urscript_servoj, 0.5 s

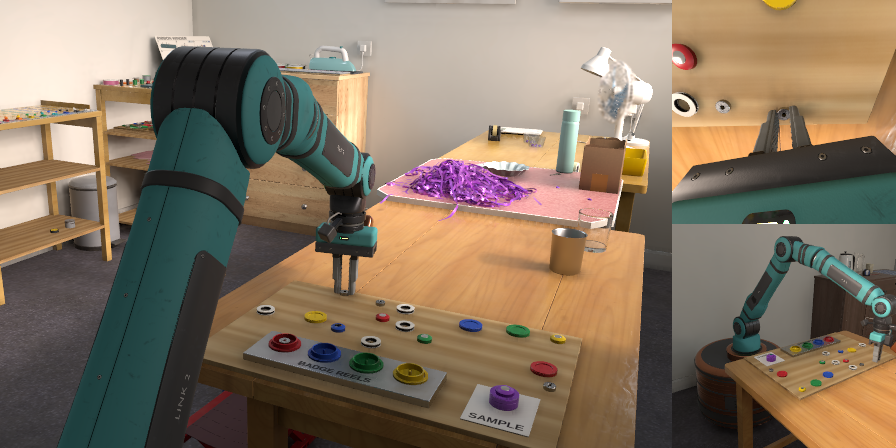R joints 4 31 83 0 67 -4, 926 -54 25, 0 0 -100, 0 100 0, 17. Camera -244 -292 508, 94 21 -29, 22 -97 3
servoj([0.0630, 0.5348, 1.4411, 0.0021, 1.1634, -0.0630])
rq_move(216)

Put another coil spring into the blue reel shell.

servoj([0.0681, 0.4649, 1.4775, 0.0021, 1.1973, -0.0678])
rq_move(230)
